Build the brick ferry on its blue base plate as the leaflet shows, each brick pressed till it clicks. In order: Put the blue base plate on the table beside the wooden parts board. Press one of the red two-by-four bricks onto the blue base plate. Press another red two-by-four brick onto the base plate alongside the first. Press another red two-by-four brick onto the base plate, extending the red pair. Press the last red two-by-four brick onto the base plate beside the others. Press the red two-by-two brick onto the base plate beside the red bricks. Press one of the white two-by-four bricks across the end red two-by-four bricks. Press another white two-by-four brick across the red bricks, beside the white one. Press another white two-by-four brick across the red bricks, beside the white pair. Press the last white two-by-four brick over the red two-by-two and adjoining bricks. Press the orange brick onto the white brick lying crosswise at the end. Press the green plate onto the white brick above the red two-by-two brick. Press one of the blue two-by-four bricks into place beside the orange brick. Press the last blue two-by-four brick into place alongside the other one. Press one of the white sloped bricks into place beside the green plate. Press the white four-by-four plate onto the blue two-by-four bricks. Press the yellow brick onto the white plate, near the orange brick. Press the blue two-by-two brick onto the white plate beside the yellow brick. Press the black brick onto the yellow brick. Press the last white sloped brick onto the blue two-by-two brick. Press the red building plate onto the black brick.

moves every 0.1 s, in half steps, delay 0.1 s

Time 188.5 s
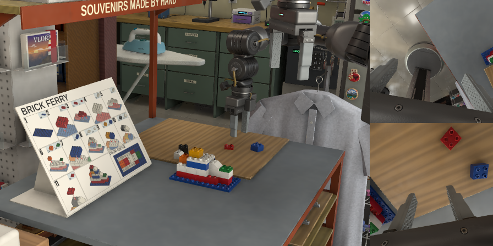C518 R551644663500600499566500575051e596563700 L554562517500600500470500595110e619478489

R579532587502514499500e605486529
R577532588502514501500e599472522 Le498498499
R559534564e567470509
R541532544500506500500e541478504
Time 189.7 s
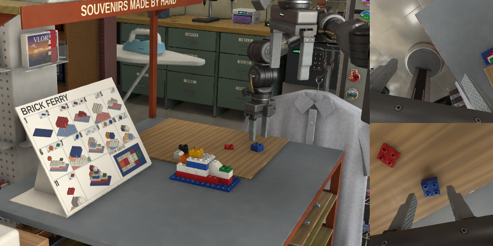C518 R568655682500600500573500568051e617557704 L554562517500600500470500595110e619478488

R499534498500498500500
R499530498
R500524500
R500514500
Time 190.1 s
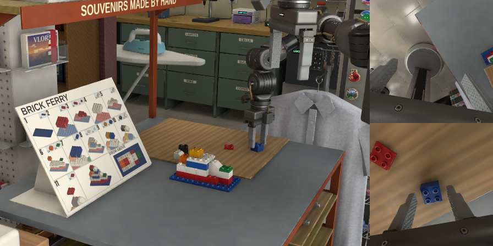C518 R568660682500600500572500569051e614558704 L554562518500600500470500595110e619478488

R500506500
hold
hold
R499500498500500500467
hold
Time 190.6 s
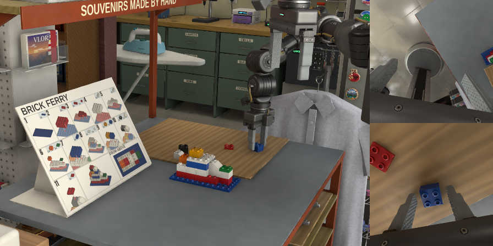C518 R568661682500600500572500569051e613558704 L554562518500600500470500595110e619478488

hold
hold
R500494500
R498474494
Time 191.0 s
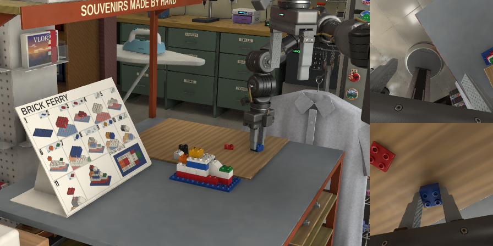C518 R567661681500600500572500569030e613558704 L554562518500600500470500595110e619478488

R491452484
R471444459500498500500
R451450433500492500500
R437462415500488500500
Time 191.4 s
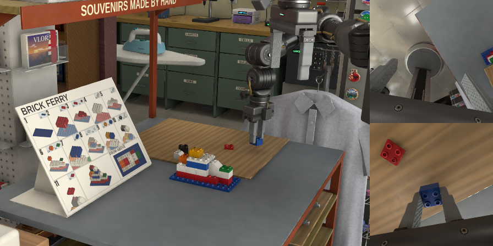C518 R564652676500600500572500570030e609558703 L555562518500600500470500595110e619478488

R430472408500486500500
R432476408500484500500
R434476407500482500500
R434476405500480500500e391510451
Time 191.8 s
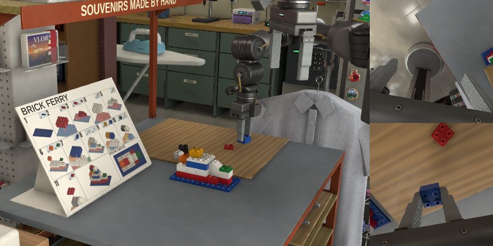C518 R550646658500600500564500577030e589562697 L554562518500600500470500595110e619478488

R434478405500480500500e392496441 Le498498499
R432476406500480500500e397482435 Le498502499
R432476406500482500500e403470429
R432476406500484500500e407458422 Le503500503
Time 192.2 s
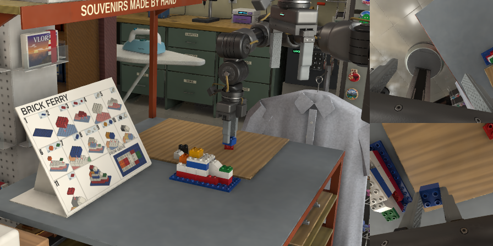C518 R536641639500600500552500585030e567559684 L554562518500600500470500595110e618478488

R435480409500486500500e417448421
R443486421500488500500e430452421
R454494439500492500500e449460436
R475502466e474474464
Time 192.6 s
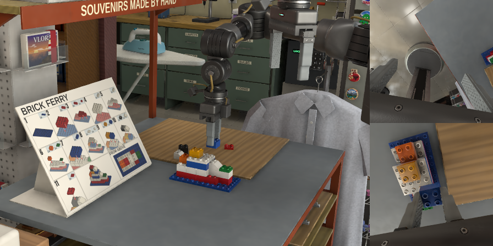C518 R523638621500600501544499590030e552550668 L554562517500600500470500595110e619477489

R492502488e492492488
hold
hold
hold
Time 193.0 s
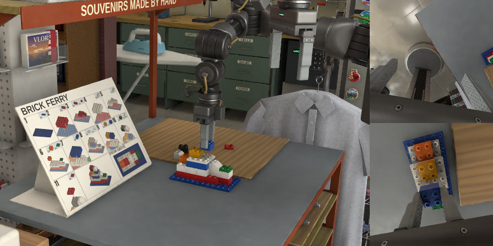C518 R521638619500600500543500590030e551549666 L554562518500600500470500595110e619478489

hold
R498512499
R498522501
R497526503
